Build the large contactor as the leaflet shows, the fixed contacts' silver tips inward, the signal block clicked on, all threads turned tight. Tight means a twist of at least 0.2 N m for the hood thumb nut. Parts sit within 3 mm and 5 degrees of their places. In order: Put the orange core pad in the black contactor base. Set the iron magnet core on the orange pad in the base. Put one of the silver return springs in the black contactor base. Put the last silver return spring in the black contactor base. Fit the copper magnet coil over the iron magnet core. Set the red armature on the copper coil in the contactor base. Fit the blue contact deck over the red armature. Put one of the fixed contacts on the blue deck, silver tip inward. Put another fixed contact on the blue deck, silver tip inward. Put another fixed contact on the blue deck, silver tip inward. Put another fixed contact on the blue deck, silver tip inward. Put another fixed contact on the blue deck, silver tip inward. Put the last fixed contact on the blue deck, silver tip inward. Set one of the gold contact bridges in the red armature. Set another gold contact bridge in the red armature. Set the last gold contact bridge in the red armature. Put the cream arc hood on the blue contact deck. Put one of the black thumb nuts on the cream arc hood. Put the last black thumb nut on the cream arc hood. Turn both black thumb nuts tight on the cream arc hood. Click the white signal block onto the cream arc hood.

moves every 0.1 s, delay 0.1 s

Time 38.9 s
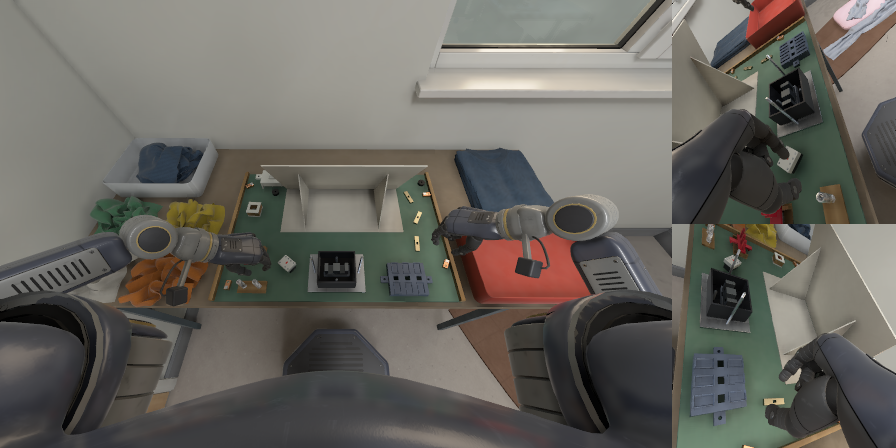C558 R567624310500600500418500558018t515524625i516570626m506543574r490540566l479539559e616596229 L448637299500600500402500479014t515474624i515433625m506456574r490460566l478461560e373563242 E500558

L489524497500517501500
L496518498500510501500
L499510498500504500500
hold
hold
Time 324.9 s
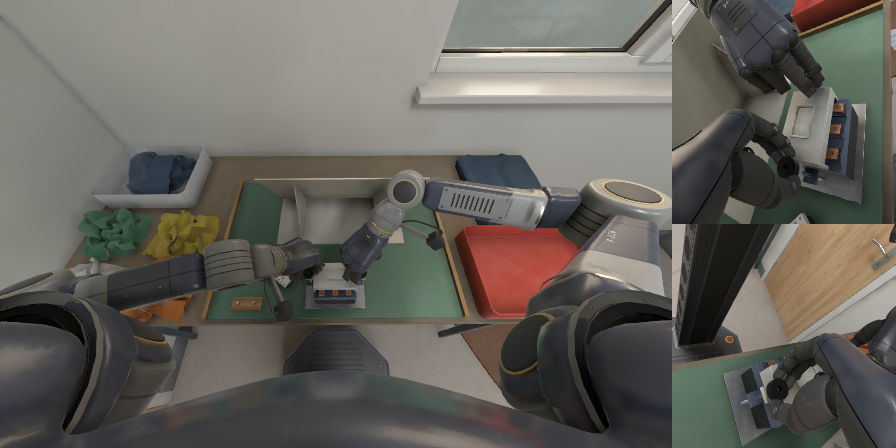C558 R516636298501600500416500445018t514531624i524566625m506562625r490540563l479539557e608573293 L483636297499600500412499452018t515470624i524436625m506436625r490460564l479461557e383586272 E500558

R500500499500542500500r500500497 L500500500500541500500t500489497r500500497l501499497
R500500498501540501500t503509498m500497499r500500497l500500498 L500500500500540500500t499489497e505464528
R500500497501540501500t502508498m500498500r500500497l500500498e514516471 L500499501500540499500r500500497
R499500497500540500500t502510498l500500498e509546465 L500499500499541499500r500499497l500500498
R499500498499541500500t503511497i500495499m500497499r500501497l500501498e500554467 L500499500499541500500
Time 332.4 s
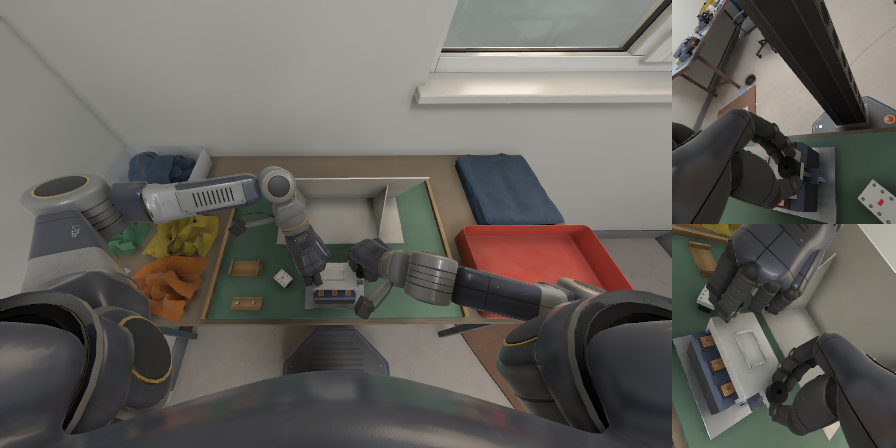C558 R516636298499600500453500588020t511527625i524563626m506561625r491540558l479540552e603609268 L483636297500600500459500591020t516471625i524436626m506436626r490459558l478460553e403574303 E500558

R498501499500470499500t502499500i500505500m500504500r500500501 L499500499500471500500t499503500i500496500m500496500e476500480
R499501498500456498500t502498499i500506500m500506500r500500501 L498500498501457500500t499504500i500496500m500495500
R500501498500454499500t502498500i500504500m500505501r500500502l500500502 L499500499501454500500i500497500r500501503l501501502
R500500499499456500500t502499500i500502500m500504501 L500500499500456500500r500502503l500501504e472497468
R501499500499459501500t501500500r499501504l501498503e505445527 L500499499500459500500t500501500r500502503
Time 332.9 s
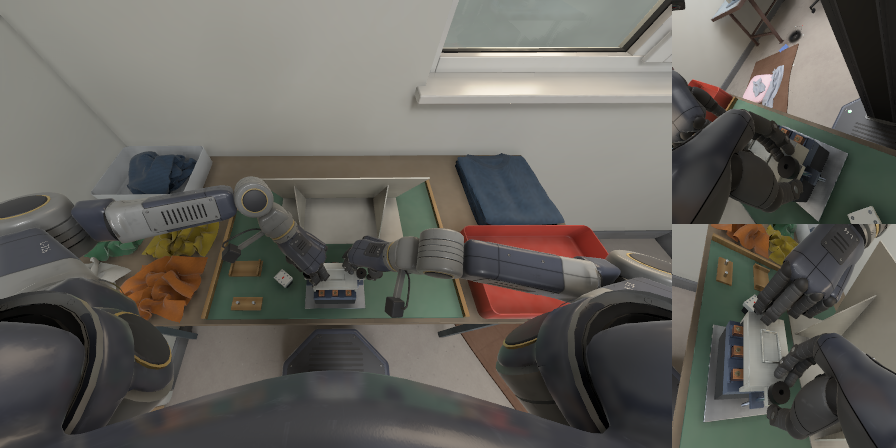C558 R516636298501600500406501535030t514524625i524570626m506568625r491540560l478540554e617581277 L483636297499600500409499542030t515476625i524431626m506431626r490460561l479461555e388574289 E500558

R501499501500460501500m501502500r499500504l501498503 L500499499500461500500t500500499r500500502l500500503
R500499501500460501500r500500504l501498503e490484522 L500500498500461500500r500500502e486510473
R499499500500460501500r500500502l500500502 L500500498500460500500r500500502l501500502e490528470
R499499498500459501500t500503500i500496500m500497500r500500502l500501502 L500500499500459500500t499496500i500504500m500504500r500499503
R499500498500457500500t500505500i500494500m500495500l500501502 L500500499501457500500i500506500m500506500e506550471
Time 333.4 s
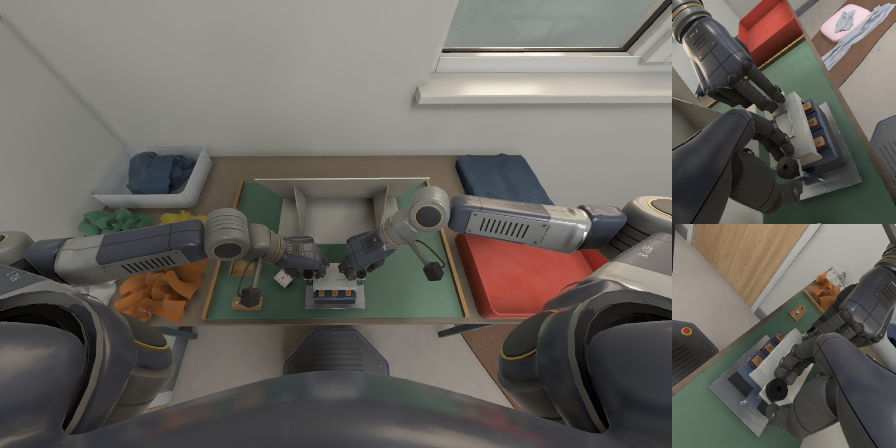C558 R516636298500600501408500460029t515525624i524569626m507569625r490540565l479539558e611573289 L483636297499600499405499467029t515475624i524431626m506431626r490460564l479461559e382582274 E500558

R500500499500456500500i500494500 L500500500501455500500t500496500i500506500
R500500500500455500500t500504500i500494500m500495500e465501533 L500499502501454500500t500495500i500506500m500501500
R500500500500454499500t500504500i500499499m500495500 L499499501501454501500i500506500m500500499
R500499500500472499500t500499500m500495500 L499499500500471501500t501497499i499502499m500503499
R501500500500509500500t500502499i499494498m500500499e507499495 L500500500500508501500t502493498i499504498m500505498r500500499l500500499
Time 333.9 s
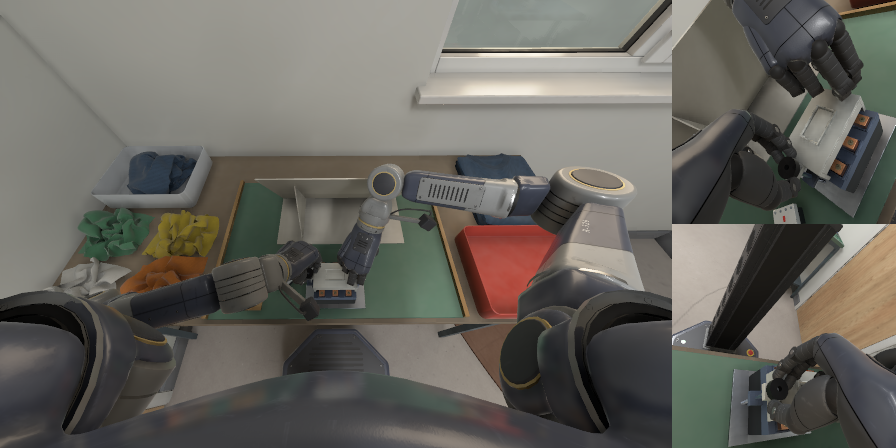C558 R515636298500600500461500408020t515530625i524567626m507562626r490540566l479539560e595574305 L483636297501600500454500411020t514472625i525438626m506435625r490459566l479461559e397611265 E500558

R502500499500536500500t500506498i499491498m500498498r500501499l500500498 L500502500500536502500t502489497i498506498m500507498r500500497l500500497
R502500499501545500500t501511497i499490498m499496497r500500497e536500468 L500501498500545501500i499506498l501500497
R501500500501547500500l501500497 L500501498500546500500t499489497m500504499r500500497
R501500500500545500500r500500497e529494469 L499501498500545500500r500500497l501499497
R501499499500543501500t503510497r500500497l501501497 L499500499499543500500e496445532
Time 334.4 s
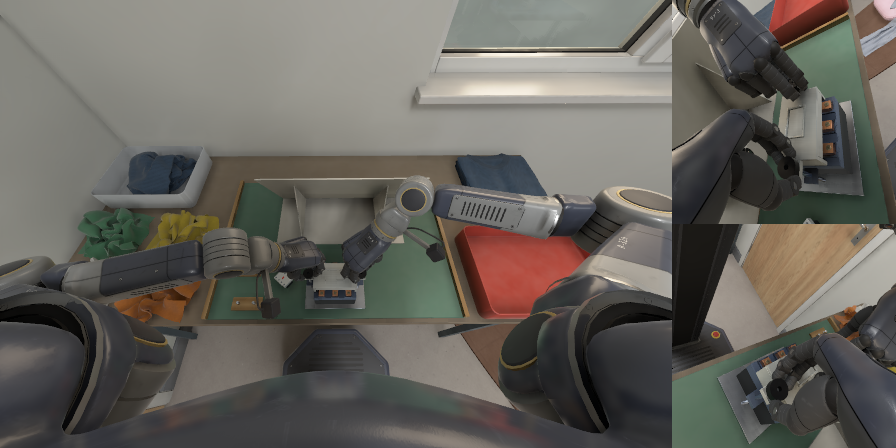C558 R516636298501600500408501461017t513530624i525564626m506561624r490540563l479539557e611573290 L483636297499600501405499468018t516470624i524437626m506437625r491460562l479461556e382580275 E500558

R500500499501542500500m500497499r500500497e518494477 L500500500499541500500r500500497
R500500498501540500500t504510498r500500497l500500498e514521470 L500500500500541499500t498491497i498508498r499500497l500500498
R499500498500540501500m500498500r500500497l500500498e508545464 L500499500500541499500
R499500498500542500500e499552468 L500499500500542500500t495491497i499507498r500499497l500500498
R499500498500545500500r500501498l500501498 L500499499500545500500
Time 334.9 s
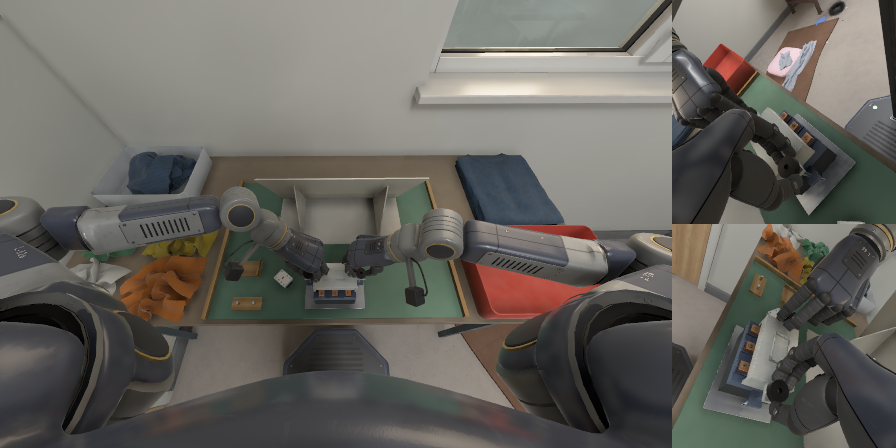C558 R516636298500600500407501538018t513529624i525563625m506561625r490540559l479540553e616586273 L483636297499600501410499544018t518470624i524437626m506438625r490460558l479460553e388572290 E500558

R499500499501547500500t504510498i498495499 L499499499500547500500t496492498i499506498m500503499r500499499l500499499
R499499500501548500500t502504499i499499499m500499499r499500500l501500500 L499500499500547500500t499497499i499502499m500501499r500500501l500500501
R498499500500543500500t501499500i500501500m500501500r500499501l500499501 L500500500500542500500t500501500i499499500m500499500r499501501e534498530
R498499499500511500500t502498500i501503500m500503500 L500500500500511500500t500502500i500497500m500498500
R498500497500475499500t504498500i501505500m500505500 L499500500500475500500t500502500i500496500m500496500e480501483
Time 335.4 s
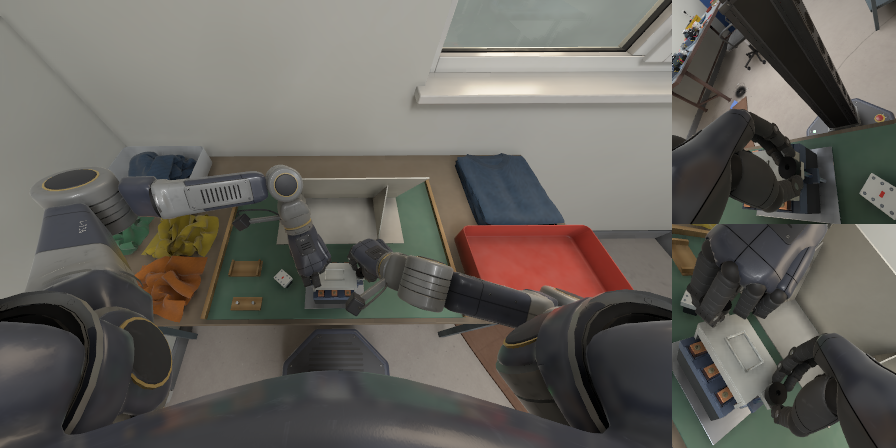C558 R515636298499600500450499587022t510526624i524563625m506562624r490540559l478540553e603610266 L483636297500600500457500590021t518472624i523435626m506436625r490460558l478460553e402574303 E500558

R498501497500457498500t503498500i501505500m500505500 L498500499500457500500t500503500i500496500m500496500
R499501497499453499500t502498500i500504500 L499500498500453500500t500502500e466498466
R500500499499454500500e520438527 L500499499501454500500t499501500i500497500m500497500r500500502l500500501
R501499501500457501500t501500500m500502501r500500502l501500502 L500499500501457500500t498501500r501501503l500500502
R501499501500459501500t501500500i499501500m500502501l500500503e498463526 L500500499500459499500i500499500r500500505e481497472
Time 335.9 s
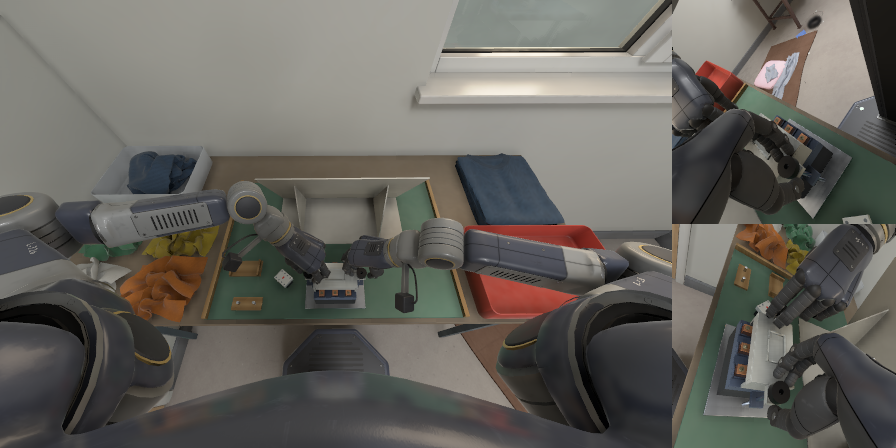C558 R516636298501600500402501522029t513524624i525569625m506567624r490539559l478540554e617579278 L483636298499600501404499528029t517475624i524430626m506431625r490460560l478460554e386571287 E500558

R500499500500459501500t502500500r500501505l500500503 L500500497500460499500t498501500r500500504e486521467
R499499499499458501500l500500503 L500499497500459500500i500501500r500499503l500500502e491542463
R499499499499457500500t501505500i500496500m501496500r500501505l501500504 L499499499500457500500t499497500i500505500m500504500r500500503l501501505
R499499499500455500500 L499500500500455501500t499496500i500506500e510552470
R500500499500453500500t500505500i500496500m500495500 L500500501501454501500i500506500m500504500r500500502
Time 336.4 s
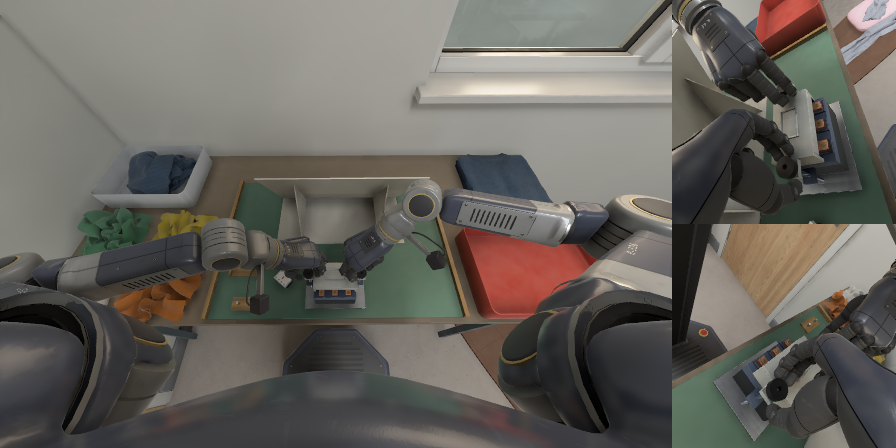C558 R516636298500600500417501444024t515527624i524567625m507566625r491540566l479539559e608575293 L483636297500600499413499450025t515473624i524434626m506433625r490460565l479461559e384591268 E500558

R500500499500453500500t500504500i499500500m500495500 L501499501501453500500t500496500i500506500m500499500
R500500499500455500500t500504500m500495500e462497532 L500499501501453500500t500497500i500501499
R501500499500479500500t500504500m500501500 L499500500501478501500i500502499m500501499
R502500499500516500500t500502499i500497499m500499499 L500501499500516502500t501493498i499503499m500505499r500500498l500500498
R502500498500539500500t500506498i500494499m500497498r500500498l500500498e533504472 L500502499500539502500t501489497i499506499m500507498r500500497
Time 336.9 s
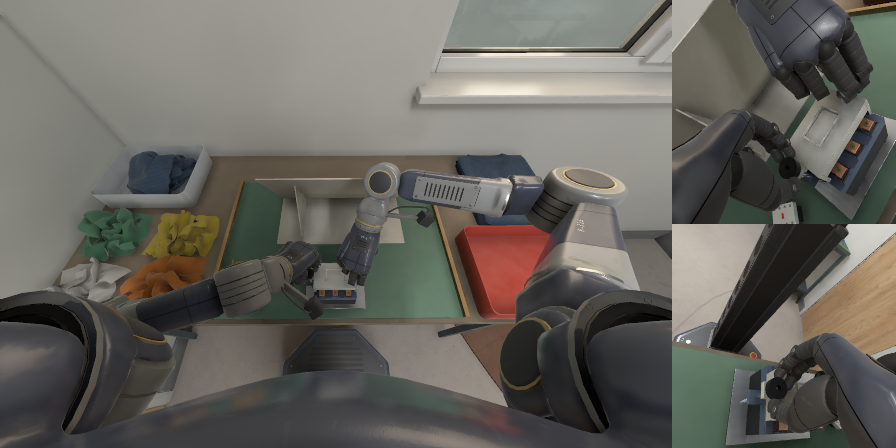C558 R516636298500600500450500414020t515531625i523568625m506563625r490541566l479539560e598576302 L483636297500600500443500418021t516472624i524436625m506435625r490460566l479461560e394608263 E500558

R502500498500546500500t502509497i500493499m500494498r500500497 L500501499500546501500l501500497
R501500499501546500500t503510497l500500497e533499466 L499501499500546500500i499507498m500504499r500500497l501499497
R500500499501545500500t505510497i499495499m500494498r499500497 L499500500499545500500t497491498m500505499r500500497e486441531
R501499499500544500500r499500497l501500498 L500500500499543500500i499507498r500500497l500500498
R501499496500543501500t507509498i499494498l501501498e518508469 L500500500500543499500t495492498r500500497l500500498
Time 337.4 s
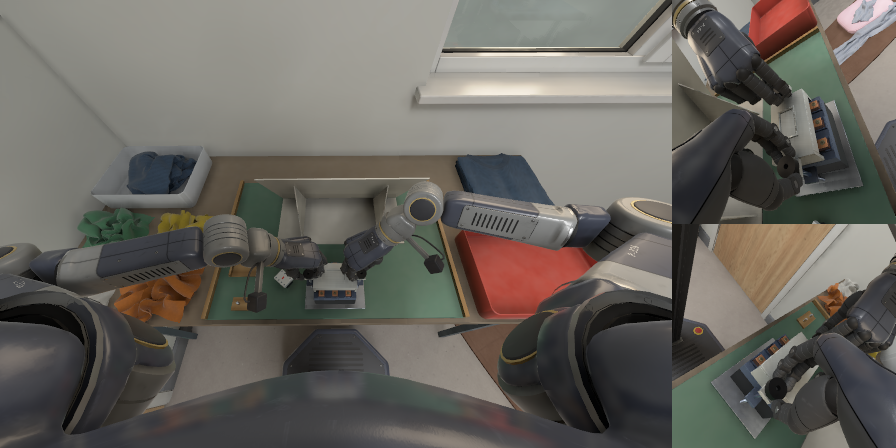C558 R516637298501600500402501480014t511533623i524566626m507559624r490541562l479540556e613574285 L483637296499600499401499487017t519469624i524437625m506436625r490460561l479460555e383578277 E500558

R500499495500543501500m499498499r500500497l501501498e513522468 L500499501501543499500
R499499496500543501500e506531471 L500499501500543500500t492492497r500499497l500499498
R499499496500545501500t509509498r500501497l500500498e495545471 L500499499499545500500
R498499496500547501500 L500499500500546499500
R497498497501548501500t507505499i499497499r500500499l500500499 L500499500500547499500t496494499i500504499m500502499l500500499
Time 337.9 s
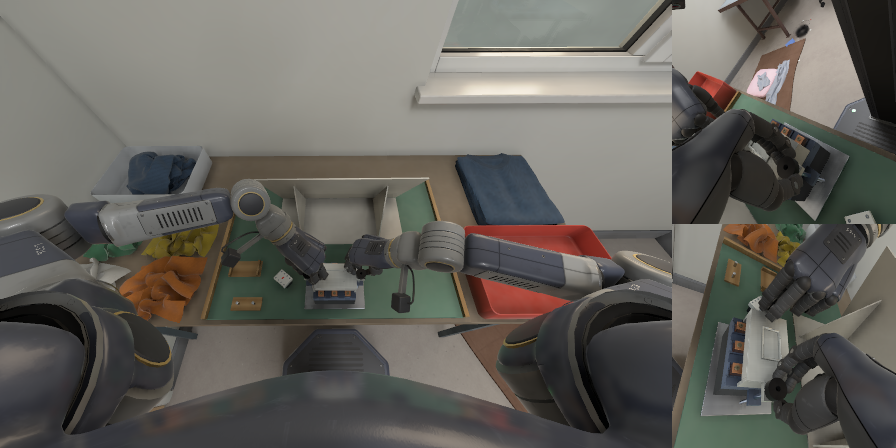C558 R516637298501600500419501559012t509534623i524564625m506557623r490541558l479540553e614594269 L483636297500600500424500565018t517471624i524437626m506438625r490459558l479459553e393575294 E500558

R496497496501548501500t502500500i500500501m500501500r500499501l500500501 L500499499500547500500t501498500i500501500m500499500r500500501l500500501
R495497496501540501500t502497500i500503500m500502500 L499499498500539501500t504501500i500500499m500497500e534497529
R495497496501522501500t502497500i500504500m500504500r500500501 L499499499500521500500t503502500i499498500m500496501
Rt504496501i500505500m500505501 Lt501503500i500497500m500496501
Rt504497500 L499500499t500503500i500497500m500496500
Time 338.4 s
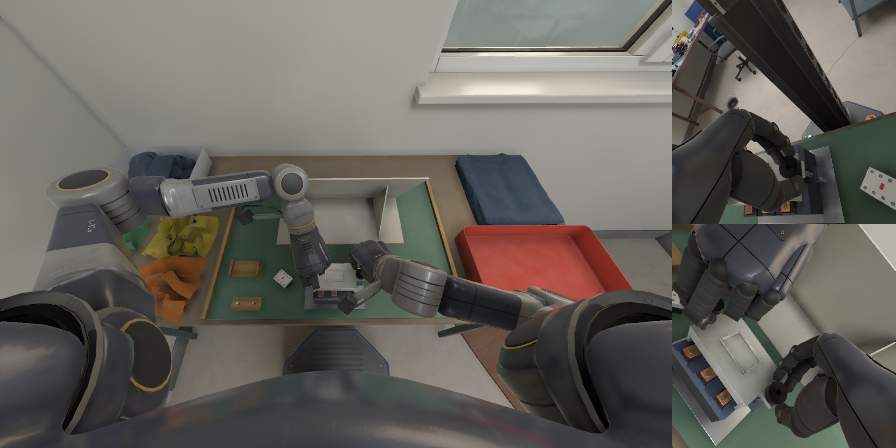C558 R516636298501600500462500592020t507529623i524567625m506561623r490541560l478540554e599613267 L483636297500600500469500595024t519473624i524434626m506434625r490459559l478459554e406575305 E500558

Ri500501500m500503500 Lt499502500i500496500r500501501l500501501
Rt503500500 Lt498501500m500498500r500501503l500500502
R500499499500495500500t505499500m500504500r500500502l501500501 L500500499500494500500t497501500m500498500r500502503l500500503
R500499497500480500500t507499501i500501500m500505501r500500504l501499503 L499500499500480500500t497501500r500500502l500500503e483500487
R500500496500468500500t508498501m501505501r500500504l501498503 L499499499500469500500r500500502
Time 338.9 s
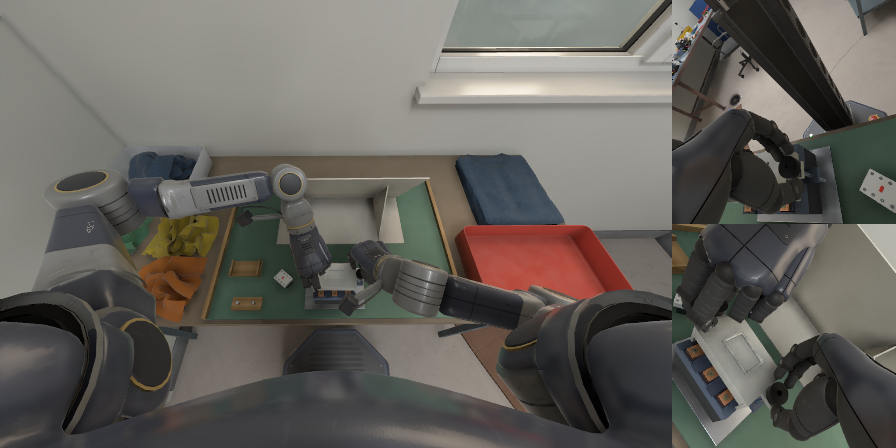C558 R516636297501600500449500586027t512525623i524568625m506566624r490540561l479540555e603609267 L483636297500600500456500590030t516476624i524430626m506431625r491461562l478460556e402575302 E500558

R501500496500464500500m501503501r500500504l500499503 L499499499501465500500r500500502l500500502
R501500498499464501500t501499501i500501501 L500499498501464500500r500500502e473501473
R500499499499464501500t498500501m500501501r500500502l500500502 L500499499500464500500r500500502
R500498500500470501500t498505500i500496500m500496500 L500500499500470499500t499495500i500507499m500504500r499499502l501501501e480497477
R500498500501485501500t499506500i500494500 L500499499500484499500l501501501
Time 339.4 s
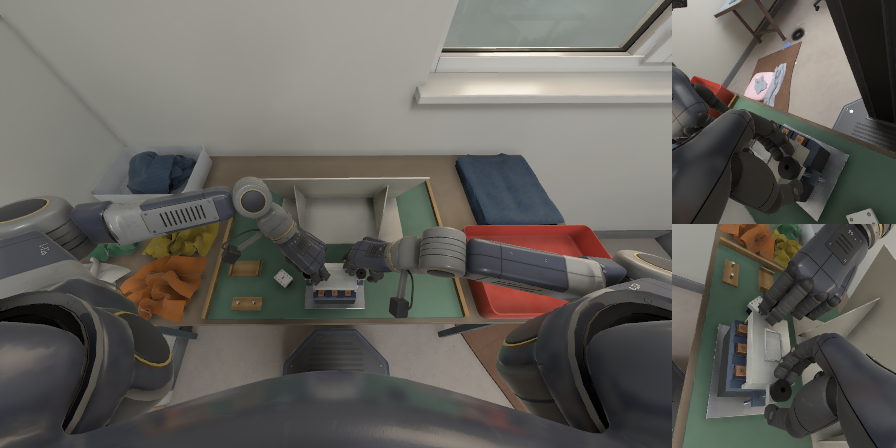C558 R516636297501600500407501538030t515524625i524569626m506569625r490540566l479539559e617582275 L483636297500600500410500544029t515475624i524431626m506431625r490460565l478460559e389575288 E500558

R500500499500496501500t500507500i500494500m500495500 L500499499500495500500i500506500m500504500r500499501
R500500499t500505500i500495500m500496500 Lt500495500i500504500m500504500
R500500499500500500500t500500499i500499500m500496501 Lt500501500i500499500m500504500
R500500499t501509497i499495498m500497498 Lm500504501
Rt502519494i498491497m499493497r500500497l500501498 Lm500505500
